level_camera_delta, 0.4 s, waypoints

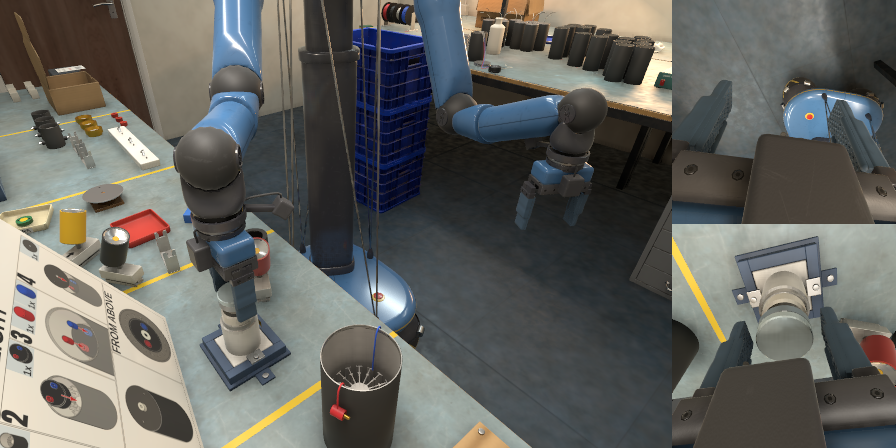R -154 438 460, 0 100 -1, -61 0 80, 67. L 420 466 708, 0 100 0, -99 0 -13, 94. Base. Camera 560, 0 56 83, 100 1 0

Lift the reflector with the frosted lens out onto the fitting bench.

R500501500500500500479 L500500500 B500500500
